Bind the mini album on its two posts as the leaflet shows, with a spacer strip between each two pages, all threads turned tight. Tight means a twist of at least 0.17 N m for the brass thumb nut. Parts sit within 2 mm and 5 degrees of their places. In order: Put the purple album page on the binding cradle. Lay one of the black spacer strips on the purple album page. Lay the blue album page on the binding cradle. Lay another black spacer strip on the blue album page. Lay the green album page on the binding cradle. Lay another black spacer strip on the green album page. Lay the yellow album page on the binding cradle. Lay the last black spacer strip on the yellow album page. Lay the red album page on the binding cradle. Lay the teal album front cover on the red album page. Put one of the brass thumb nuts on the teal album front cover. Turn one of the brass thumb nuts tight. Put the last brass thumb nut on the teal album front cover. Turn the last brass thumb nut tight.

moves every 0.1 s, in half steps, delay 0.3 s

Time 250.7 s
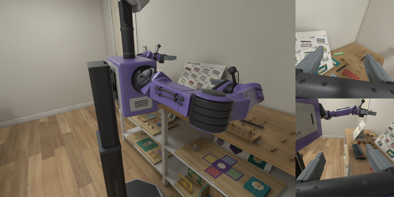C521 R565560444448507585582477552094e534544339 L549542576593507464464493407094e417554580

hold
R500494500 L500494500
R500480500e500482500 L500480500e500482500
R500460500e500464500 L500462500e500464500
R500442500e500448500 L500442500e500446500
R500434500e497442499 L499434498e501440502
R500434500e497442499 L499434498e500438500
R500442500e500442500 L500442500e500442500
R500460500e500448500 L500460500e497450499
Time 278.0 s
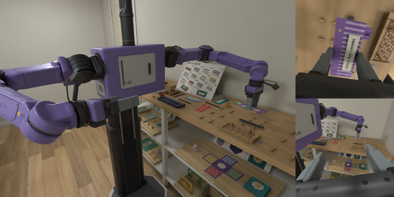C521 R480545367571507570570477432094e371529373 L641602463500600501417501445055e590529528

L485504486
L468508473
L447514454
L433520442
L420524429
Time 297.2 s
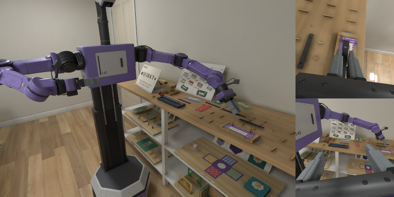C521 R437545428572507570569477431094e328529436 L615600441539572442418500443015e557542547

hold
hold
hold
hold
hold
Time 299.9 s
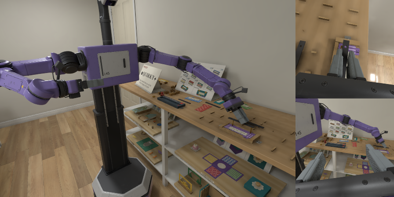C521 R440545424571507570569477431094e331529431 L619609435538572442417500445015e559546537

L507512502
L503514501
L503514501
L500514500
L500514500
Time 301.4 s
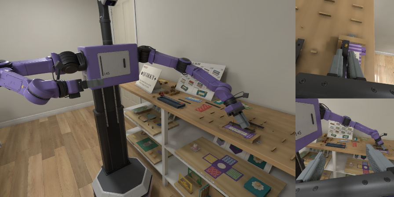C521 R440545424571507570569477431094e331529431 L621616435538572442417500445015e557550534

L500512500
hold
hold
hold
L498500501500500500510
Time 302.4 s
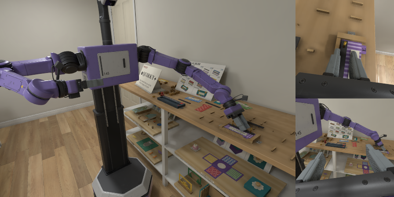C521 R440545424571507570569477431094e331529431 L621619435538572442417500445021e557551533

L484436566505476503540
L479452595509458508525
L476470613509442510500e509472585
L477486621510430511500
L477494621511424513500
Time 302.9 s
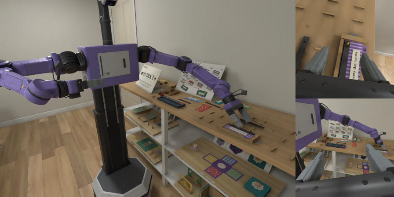C521 R440545424571507570569477431094e331529431 L620611441542573445421500439086e560544544

L478498619509422514500
L479500614509420516500
L478502612508420516500
L479502608506422519500
L478502606504422518500
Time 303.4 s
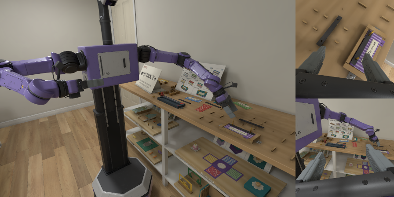C521 R440545424571507570569477431094e331529431 L615608463554579471454499411086e560541556

L477502604502422518500
L477502602500420519500
L474504601500420519500
L474502601498420520500
L474504599495422518500
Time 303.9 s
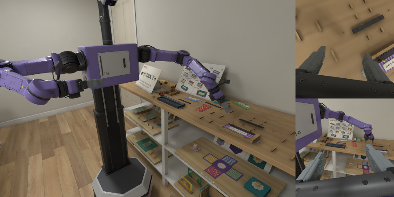C521 R440545424571507570569477431094e331529431 L611608483551586500503499400086e560538561

L474502599494422519500
L473502597491422518500
L471502598490422516500
L471502598488422514500
L470502596487422513500
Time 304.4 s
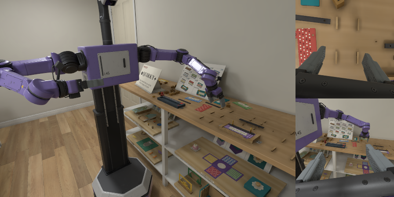C521 R440545424571507570569477431094e331529431 L607609502535591520551499414086e559536567

L470502596485422511500
L468502597485422511500
L468502597484422509500
L468502597484422508500
L467502597483424506500
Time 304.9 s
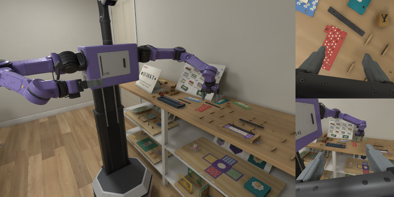C521 R440545424571507570569477431094e331529431 L602609520515596525587499450086e554532579

L465502600482424504500e446466574
L465502600482424502500e439462577
L465502604483422499500e431458577
L465500604482424497500
L465502604484426495500
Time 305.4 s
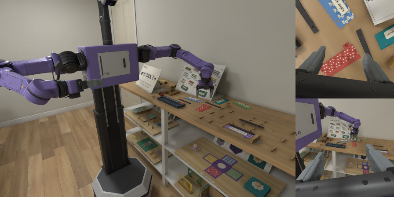C521 R440545424571507570569477431094e331529431 L595610538501599517600500498086e546526593

L465506600484432495500
L469512590487440494500
L473518578490450495500
L479526559492458496500
L485532543492468496500
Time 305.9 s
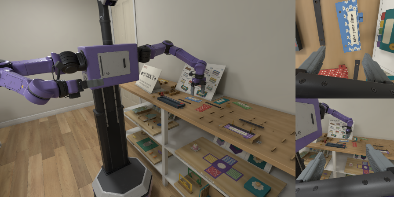C521 R440545424571507570569477431094e331529431 L589611558498600506589499545086e531521606

L490526527495478497500
hold
hold
hold
hold
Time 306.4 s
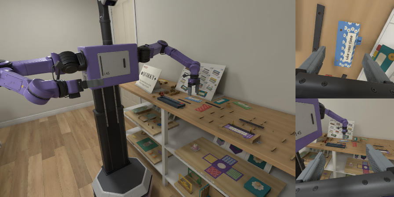C521 R440545424571507570569477431094e331529431 L586615567500600500576500565086e525521610

L504520494500500500480
L510540491
L511554490
L510556492e532514481
L506548494
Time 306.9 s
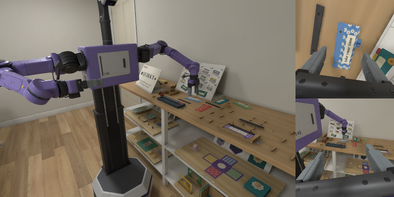C521 R440545424571507570569477431094e331529431 L586618567500600500575500566066e526522610

L503536497
L499522498
hold
hold
hold
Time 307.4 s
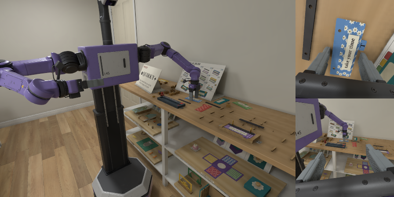C521 R440545424571507570569477431094e331529431 L587626566500600500575500566066e530525607

hold
L500502500500500500460
L500502500500500500460
L500504500500500500460
L500504500500500500490
L500504500500500500490
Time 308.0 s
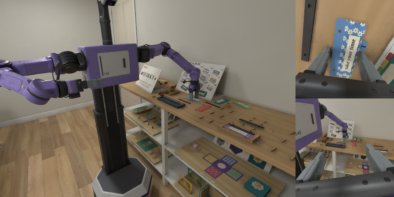C521 R440545424571507570569477431094e331529431 L587627566500600500575500566055e530525607

L500504500500500500490
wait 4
L500486500
L500464500
L502432499
L501406496501502502500
L501388477500508500500e475470513
L502384453501520502500
L504404423501544502500
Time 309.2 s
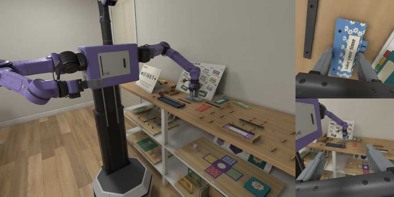C521 R440545424571507570569477431094e331529431 L587621566500600500575500566055e527523609

L509434400501572502500
L513464384500596500500
L514484375500612500500
L516494375500620500500e574518442
L516498375500624500500e574520436
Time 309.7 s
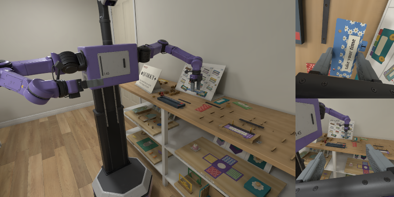C521 R440545424571507570569477431094e331529431 L588603555500600500588500547055e530520607

L516498375500626500500e573522428
L514500375497628499500
L514500375498628501500
L512500376498630501500
L512500376500630500500
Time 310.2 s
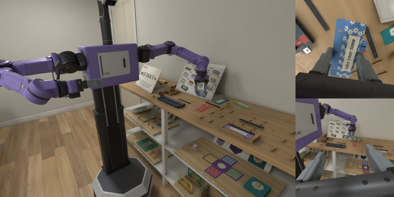C521 R440545424571507570569477431094e331529431 L591602532500600501596500471055e544524595

L510500375499630498500
L506500372499628498500
L503498368497628499500
L501500367498628501500
L499498363498628501500
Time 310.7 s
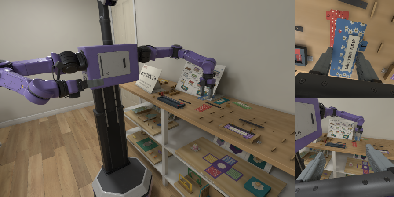C521 R440545424571507570569477431094e331529431 L593602509499600501541501409055e555531578

L498500366499622498500e523526385
L496500371499614498500
L495498382499600498500
L492500393500588500500
L495498407500572500500
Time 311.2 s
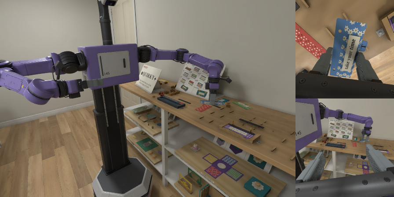C521 R440545424571507570569477431094e331529431 L594602483499600501461500408055e561537557

L495498420497558499500
L497500444497538499500
L498500467497522499500
L500500487
hold
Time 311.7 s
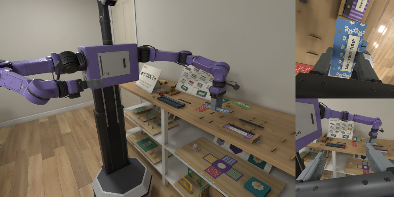C521 R440545424571507570569477431094e331529431 L593602464500600501420500439055e561538540

hold
hold
B501500500
B509500500
B524500500
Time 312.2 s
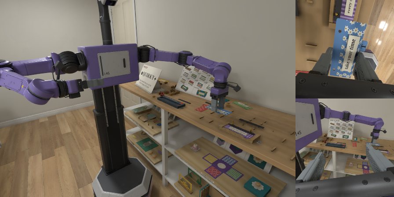C521 R440545424571507570569477431094e331529431 L592602462500600500417500445055e561538539

B540500500
L506508492503500501500 B551500501
B555500501
B552500501
L499496503 B542500500
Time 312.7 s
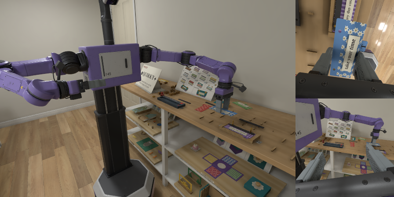C521 R447545413572507569569477431094e339529420 L600601451500600500417500445055e568538527

B526500500
hold
hold
hold
hold
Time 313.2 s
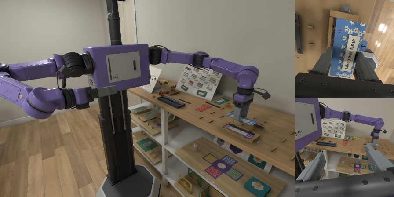C521 R459545397571507570569478431094e349529405 L611602435500600501417500445055e578538512

hold
hold
hold
hold
L499518503
